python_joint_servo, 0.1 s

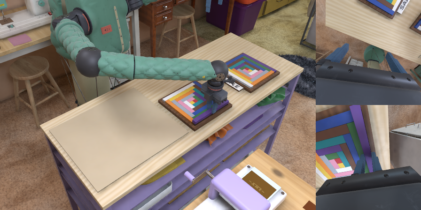R joints 105 29 -108 78 105 -82 -33, 926 -136 46, 0 0 -100, 98 -19 0, 19. L joints 116 59 -85 114 113 -108 59, 629 304 290, 0 0 -100, 0 -100 0, 110. Torso joints 466. Camera 1384 -1063 983, -47 57 -67, 77 64 0
right.servo_j([1.840, 0.504, -1.885, 1.367, 1.834, -1.433, -0.574])
right.gripper.move(0.019)
left.servo_j([2.022, 1.031, -1.492, 1.987, 1.979, -1.886, 1.032])
left.gripper.move(0.110)
torso.move(0.466)

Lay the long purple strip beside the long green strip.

right.servo_j([1.837, 0.505, -1.885, 1.365, 1.834, -1.433, -0.575])
right.gripper.move(0.017)
